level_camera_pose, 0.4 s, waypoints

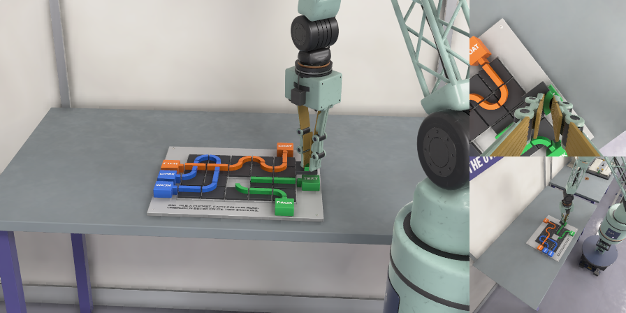R 194 838 1638, 2 100 0, 65 -1 -76, 16. Base. Camera 926, 0 45 89, 100 0 0
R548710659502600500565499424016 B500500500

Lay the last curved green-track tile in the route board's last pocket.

R516710659500600500566500425000
